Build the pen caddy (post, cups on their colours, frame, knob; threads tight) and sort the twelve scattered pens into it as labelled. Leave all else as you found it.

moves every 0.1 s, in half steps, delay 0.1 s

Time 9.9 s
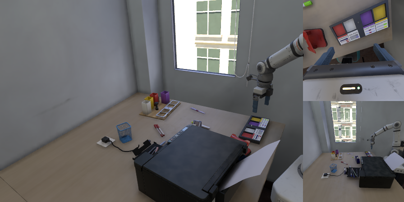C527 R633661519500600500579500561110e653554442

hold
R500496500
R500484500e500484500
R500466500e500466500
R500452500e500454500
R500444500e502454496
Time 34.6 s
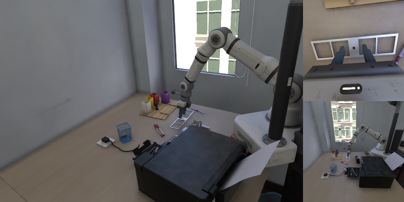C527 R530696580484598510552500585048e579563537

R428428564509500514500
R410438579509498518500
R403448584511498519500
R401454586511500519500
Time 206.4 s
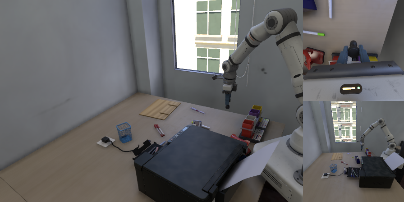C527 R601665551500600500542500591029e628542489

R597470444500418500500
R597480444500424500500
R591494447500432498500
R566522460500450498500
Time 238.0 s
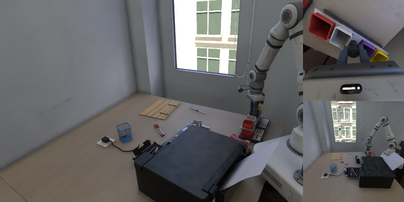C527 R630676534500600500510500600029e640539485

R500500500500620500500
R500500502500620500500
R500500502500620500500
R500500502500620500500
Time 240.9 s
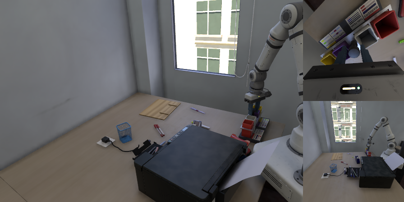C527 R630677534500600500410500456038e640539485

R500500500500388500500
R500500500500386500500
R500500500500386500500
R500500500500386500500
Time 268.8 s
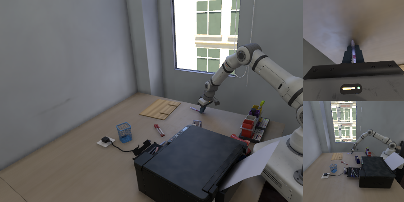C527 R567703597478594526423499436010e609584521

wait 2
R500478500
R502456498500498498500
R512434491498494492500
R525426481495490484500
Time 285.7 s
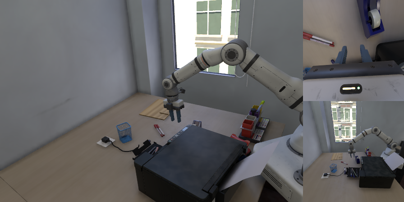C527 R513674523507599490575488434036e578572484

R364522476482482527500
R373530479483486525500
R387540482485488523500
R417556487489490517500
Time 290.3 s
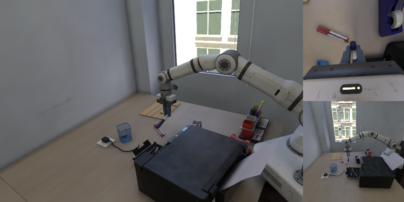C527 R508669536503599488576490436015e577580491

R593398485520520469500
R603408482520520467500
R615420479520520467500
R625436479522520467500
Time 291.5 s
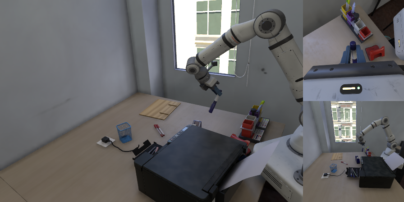C527 R581637523563576514534489407015e607541469

R637496472516518473500
R635504472517516475500
R627514475515514479500
R593538479513510483500
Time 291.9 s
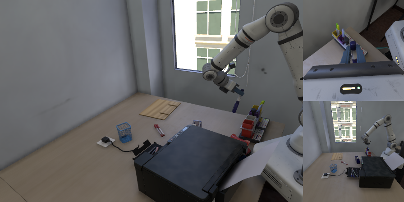C527 R608636518577562514522495403015e616536466

R555558487509508487500
R522560493
R504546498
R498524498500500500500
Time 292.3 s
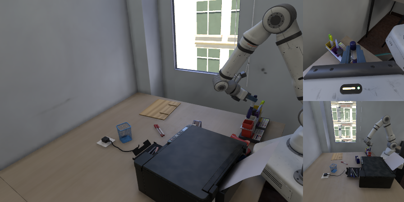C527 R622646515583553514516500401015e614539470

hold
hold
hold
R498518502500502500500
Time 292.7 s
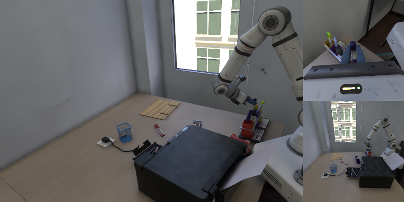C527 R621649514583553514516500401015e611540472

R496540502
R494556502
R494560500
R496560498
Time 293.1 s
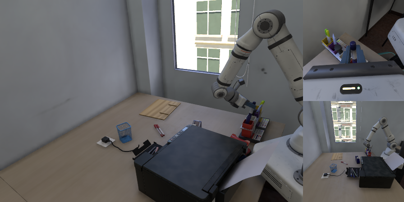C527 R621656515584553513515500401015e607544476

R494560498
R496550498
R496538498500500500512
R498522500
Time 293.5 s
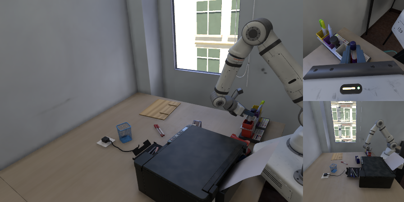C527 R620667514584553513515500401015e599551482

hold
hold
hold
hold
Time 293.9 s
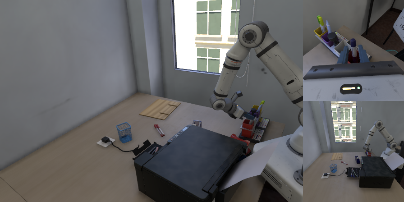C527 R620670514584553513515500401027e598553483

R488482497
R472464496500498500492
R454450495496494502500
R440448497492488504500
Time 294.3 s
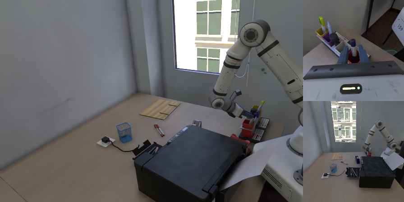C527 R617667514584553513516500401027e598551481

R412456503484476509500
R384470511479466513500
R365486518473458516500
R361498524471452518500
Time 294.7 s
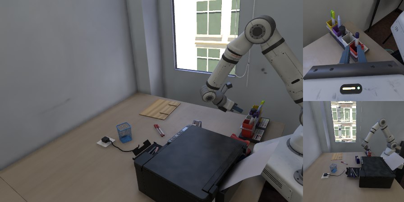C527 R600658515578560520531492405019e599547473

R359506524469448520500
R357506524467444520500
R357508522465442522500
R357508522463442522500
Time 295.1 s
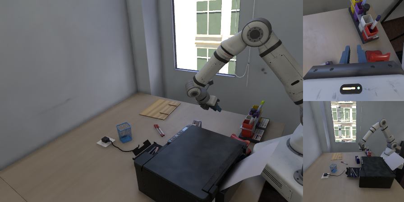C527 R571658519560574530563479425019e594549469

R357512520463440522500
R355520518463440524500
R359534516463440524500
R363546518463442522500
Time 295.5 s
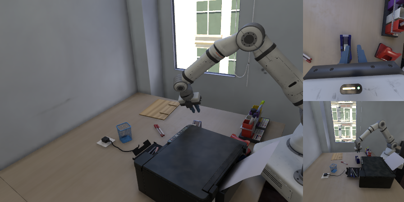C527 R542661523535589529590476463019e589554471

R369560516465444522500
R375572513467448522500
R386584510471452520500
R401592512473458518500
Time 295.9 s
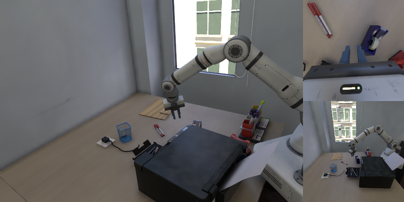C527 R516671526513598515599487505019e579567478

R428596508479466513500
R458590504485476511500
R482572501492486506500
R494550502
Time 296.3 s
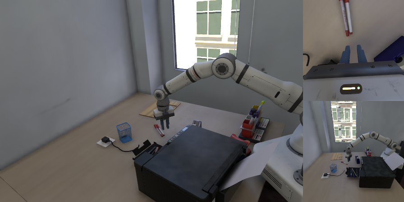C527 R500689527502600501595498530019e570586485

R500526500
R502510500
hold
hold
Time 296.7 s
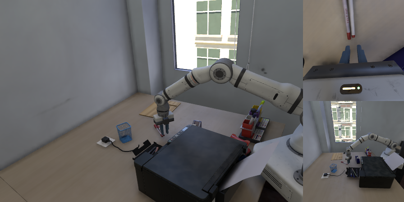C527 R499696527500600500595500532019e568590486

hold
R502502500
R502506498
R502510498500502500500
R502512498
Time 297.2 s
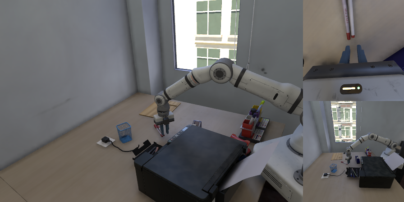C527 R500697527500600500595500532019e568590486

R502512498
R502512498
R502510500498502502500
R502512500
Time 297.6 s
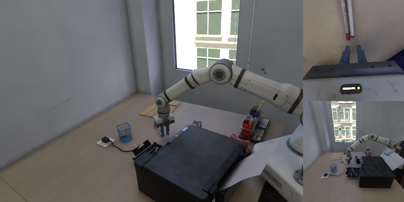C527 R500699527500600500595500531019e568591486

R502512500500500500500
R500512500
R500510500
R500510500
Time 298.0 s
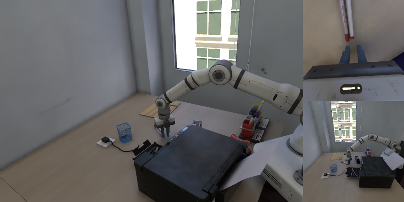C527 R500702527500600500595500531019e568593487

R500508500
R500508500
R500506500
R500508500
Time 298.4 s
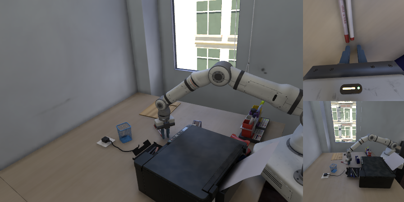C527 R500703527500600500595500531019e567594487

R500506500
R500508498
R500500500
hold
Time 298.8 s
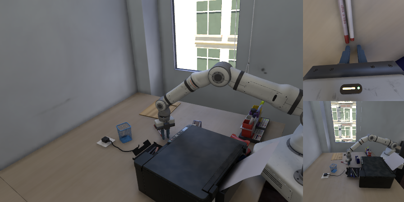C527 R500704527500600500595500531019e567595487

hold
hold
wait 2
R497500510
R495500520
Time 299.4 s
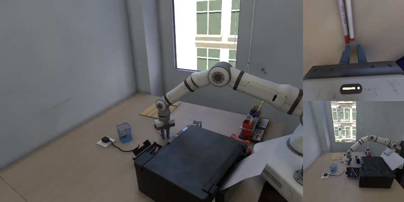C527 R500704527500600500595500531019e567595487

R491500527
R491500527
R490500529
R492500529
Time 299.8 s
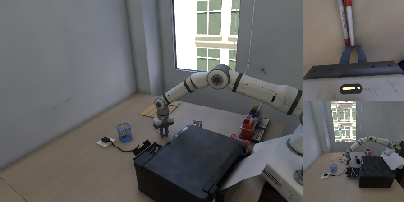C527 R499704532500600500595500531019e567598489

R492500529
R491500525
R495500516
R498500506500500500488
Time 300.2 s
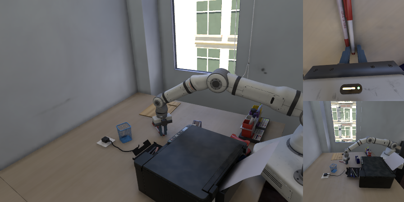C527 R497704538500600500595500531019e567604492

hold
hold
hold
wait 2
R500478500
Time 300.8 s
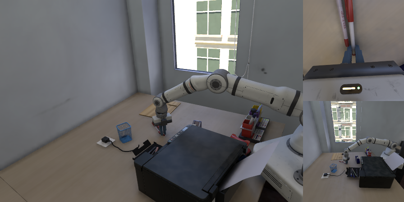C527 R497704538500600500595500531009e567605492

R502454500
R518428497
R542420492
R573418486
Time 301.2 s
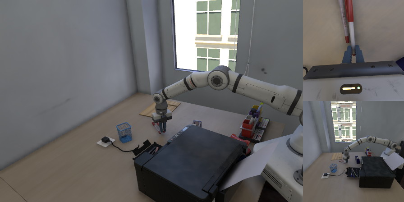C527 R498697538500600500595500531010e568598491

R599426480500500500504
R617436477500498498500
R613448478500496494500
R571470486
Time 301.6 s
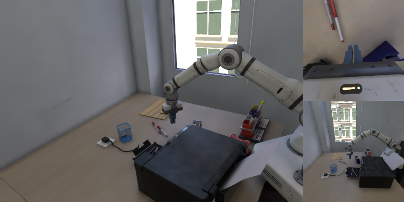C527 R516682534499600500595501531004e580573488

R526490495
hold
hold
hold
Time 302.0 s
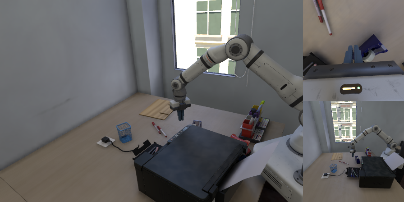C527 R525678532502600500594499533004e585566486

R482506499506500504526
R462514500516498507500
R438522502533496512500
R422528504543496518500
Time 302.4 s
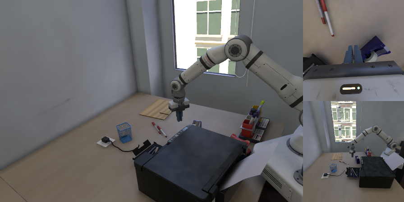C527 R521679533500600505594499533005e584567485

R416534505549496521500
R420536505547494521500
R436542502539494518500
R454548501529496512500
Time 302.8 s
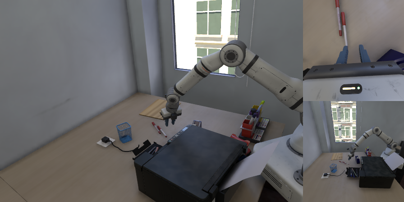C527 R506686534487593535593499536030e576571479

R476546501
R490536501506500504500
R498518500
hold
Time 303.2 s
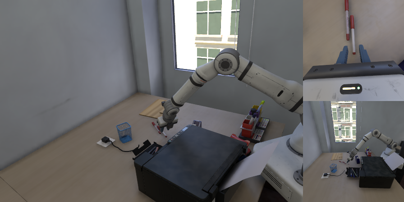C527 R500694534482587546593500537030e570578477

R500500500
hold
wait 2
R500512502
R500526504
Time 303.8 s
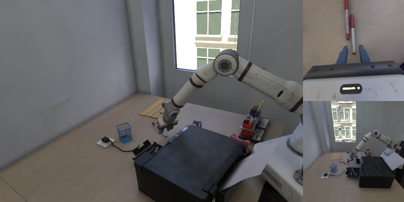C527 R500695534481586546593500537030e570579477

R500534504
R500530502
R500522500
R500516500
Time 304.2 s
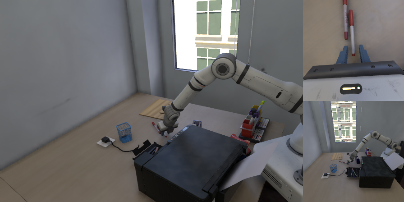C527 R500702534481587546593500537030e568583478

hold
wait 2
R500500500500500500477
hold
hold
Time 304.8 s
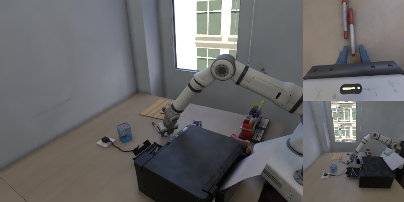C527 R500703534481587546593500537030e568584479

hold
hold
hold
hold
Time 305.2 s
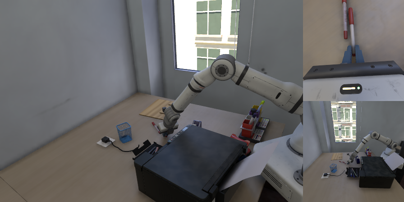C527 R500703534481587547593500537009e568584479

R500500500500500500497
R500500500500500500505
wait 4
R500478500
R500456500
R500436498
R502434498
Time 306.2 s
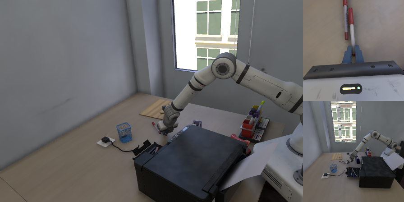C527 R500699534481586546593500537009e569581478

R502432500
R504430500498500498500
R522422497495494490500
R548418491491486482500
